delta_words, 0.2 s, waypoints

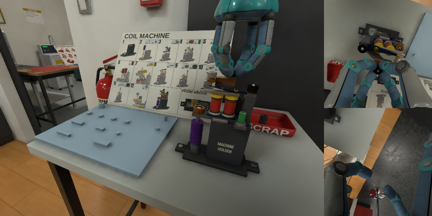R 345 -15 121, 0 100 0, 75 -1 -67, 30, tips 0 -21 111, 94 0 111, 0 22 111, -93 0 111. L 126 44 265, 0 100 -1, -81 -1 -59, 11, tips 0 11 123, 12 0 122, 0 -13 122, -12 0 122. Base. Head 22 24. Camera 229, 0 41 91, 100 0 0

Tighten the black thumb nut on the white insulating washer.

R right 0 close 1t500500500i503500497m500500500r497500497 L right 0 tipaway 0 open 3t500503500i503500500m500498500r498500500 B500500500
